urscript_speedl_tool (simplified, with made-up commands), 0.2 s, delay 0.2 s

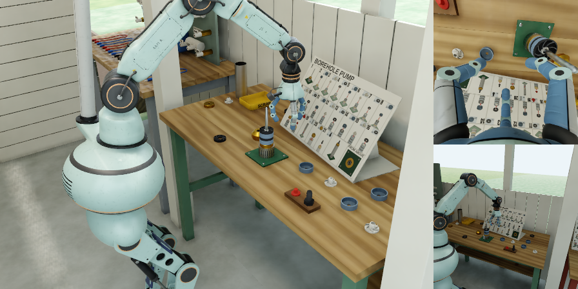R 216 701 1407, -1 100 0, -10 -1 100, 77, tips 0 -46 147, 40 23 147, -40 23 147. Base. Camera 880, -3 49 87, 100 6 0

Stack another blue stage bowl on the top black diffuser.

speedl(in_tool([-0.081, -0.079, 0.181, 0.00, 0.00, 0.00]), a=5)
rq_move(116)
set_thumb([0.000, 0.000, 0.000])
set_index([0.000, 0.000, 0.000])
set_middle([0.000, 0.000, 0.000])
set_base([0.000, 0.000, 0.00])
